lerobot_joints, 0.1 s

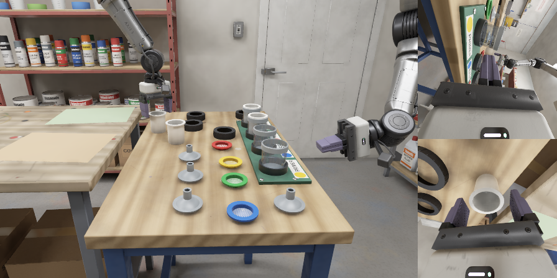R joints -38 63 -58 99 -18 -31 53, -81 -414 938, 0 0 -100, 62 -78 0, 81. L joints -2 22 -47 66 122 -52 -40, 237 54 932, 0 -97 -25, 0 -25 97, 0. Torso joints 709. Base. Camera 870 -251 1210, -93 2 -37, 2 100 0
{"right_j1.pos": -38.3, "right_j2.pos": 63.0, "right_j3.pos": -58.4, "right_j4.pos": 98.6, "right_j5.pos": -18.3, "right_j6.pos": -31.1, "right_j7.pos": 53.3, "right_grip.pos": 87, "left_j1.pos": -1.9, "left_j2.pos": 21.8, "left_j3.pos": -46.7, "left_j4.pos": 65.5, "left_j5.pos": 121.8, "left_j6.pos": -52.2, "left_j7.pos": -40.2, "left_grip.pos": 0, "t1.pos": 709.1, "forward.pos": 0.0, "left.pos": 0.0, "turn_left.pos": 0.0}

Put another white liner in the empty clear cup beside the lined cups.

{"right_j1.pos": -37.9, "right_j2.pos": 62.7, "right_j3.pos": -58.5, "right_j4.pos": 98.0, "right_j5.pos": -18.0, "right_j6.pos": -30.8, "right_j7.pos": 53.1, "right_grip.pos": 65, "left_j1.pos": -1.9, "left_j2.pos": 21.8, "left_j3.pos": -46.7, "left_j4.pos": 65.5, "left_j5.pos": 121.8, "left_j6.pos": -52.2, "left_j7.pos": -40.2, "left_grip.pos": 0, "t1.pos": 709.1, "forward.pos": -0.1, "left.pos": 0.0, "turn_left.pos": 0.0}
